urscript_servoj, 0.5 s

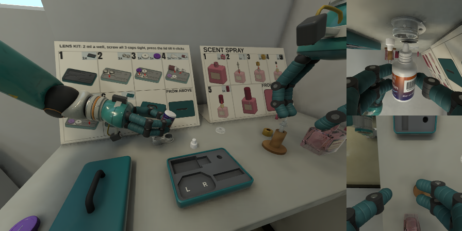R joints 102 100 -87 142 96 -75 60, 313 -288 131, -1 0 -100, 100 6 -1, 32, tips 0 -25 145, 12 24 147, -12 24 147. L joints 108 38 -129 85 -128 -48 121, 465 -67 67, -13 -95 -27, 99 -14 0, 26, tips 0 21 145, 12 -21 147, -12 -21 146. Torso joints 445. Base. Head -14 26. Camera 194 -22 216, 87 -22 -44, -25 -97 0
servoj([1.7859, 1.7427, -1.5180, 2.4739, 1.6838, -1.3095, 1.0446]) # right
rq_move(190) # right
set_thumb([0.000, -0.025, 0.145]) # right
set_index([0.012, 0.024, 0.147]) # right
set_middle([-0.012, 0.024, 0.147]) # right
servoj([1.8782, 0.6657, -2.2464, 1.4868, -2.2387, -0.8296, 2.1034]) # left
rq_move(203) # left
set_thumb([0.000, 0.021, 0.145]) # left
set_index([0.012, -0.021, 0.147]) # left
set_middle([-0.012, -0.021, 0.146]) # left
set_torso([0.445])
set_base([0.000, 0.000, 0.0000])
set_head([-0.2487, 0.4503])

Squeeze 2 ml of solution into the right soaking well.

set_thumb([0.000, -0.026, 0.146]) # right
servoj([1.8761, 0.6032, -2.2207, 1.4447, -2.2153, -0.8022, 2.1180]) # left
rq_move(232) # left
set_thumb([0.000, 0.009, 0.140]) # left
set_index([0.012, -0.012, 0.144]) # left
set_middle([-0.012, -0.012, 0.143]) # left
set_head([-0.2490, 0.4485])
